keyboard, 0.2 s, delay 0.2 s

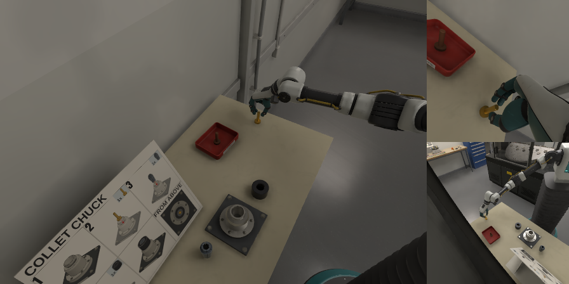R 168 755 802, 0 100 0, -83 0 56, 19, tips 15 30 124, 23 64 126, 6 64 126, -10 40 66, -21 39 59. Base. Camera 815, -2 76 65, 100 3 0

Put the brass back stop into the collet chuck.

> x14 thumb 0 2 0 index 0 -4 -1 middle 0 -4 -1
